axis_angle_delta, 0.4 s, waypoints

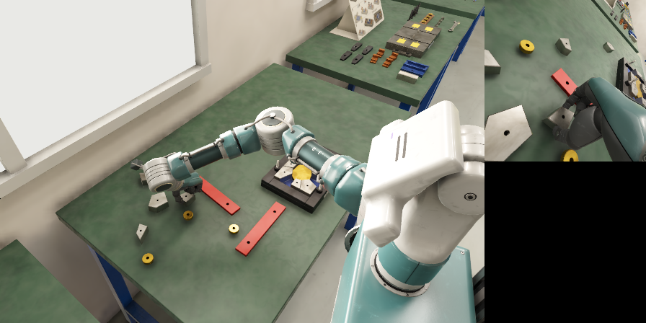R 593 -283 868, -1 0 -100, -11 -99 0, 18, tips 15 23 124, 14 70 125, 6 43 68, -10 40 61, -21 40 55. Base. Camera 177 309 1696, 26 -67 -69, -92 -38 2

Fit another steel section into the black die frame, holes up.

position: -0.3 -0.2 1.1; rotation: -0.61 -0.13 0.78 0.7; gripper: 0.4; thumb: 0.1 2.1 -0.6; index: 0.4 -2.0 -0.6; middle: 0.0 0.0 -0.5; ring: 0.0 0.1 -0.3; little: 0.0 0.1 -0.4
base: 0.0 0.0 0.0
